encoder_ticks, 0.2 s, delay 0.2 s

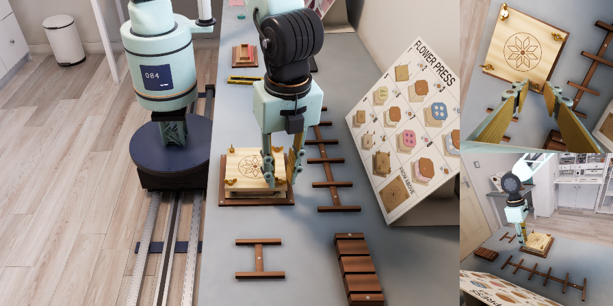R joints -28 52 74 0 54 -166, 865 447 74, 0 0 -100, -24 97 0, 38. Torso joints 22. Base. Camera 1473 364 674, -75 -4 -65, -2 100 -4
1728,2642,2888,2048,2664,165,38,22,0,0,2048

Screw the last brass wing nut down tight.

1728,2642,2888,2048,2664,174,14,22,0,0,2048
